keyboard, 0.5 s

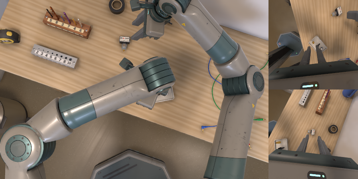R 14 857 331, -37 93 3, 7 0 100, 40. L 57 847 119, 0 100 0, 37 0 93, 24. Camera 1836, 1 99 15, 100 -1 0

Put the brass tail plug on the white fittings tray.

esc
